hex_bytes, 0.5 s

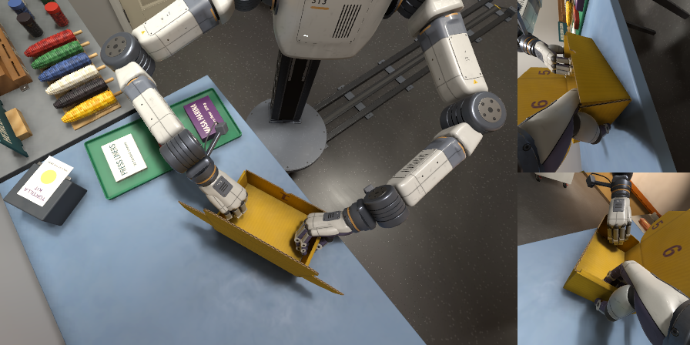R -33 701 190, 1 100 -2, 82 -2 -57, 9, tips 16 32 123, 21 55 123, 4 57 123, -12 61 121, -28 59 110. L 170 716 73, -19 77 -61, 92 -7 -39, 4, tips 13 -38 123, 21 -57 124, 4 -58 124, -13 -63 120, -27 -60 109. Base. Camera 1537, 5 93 36, 100 -5 0

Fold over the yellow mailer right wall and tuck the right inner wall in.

7F37E67F96F545E766FFF80384E7D67F57CA7E68057DE7F68007D17F380B7EA7FC800800800800800800FFF800800800800800800800800800800800800800800800800800800
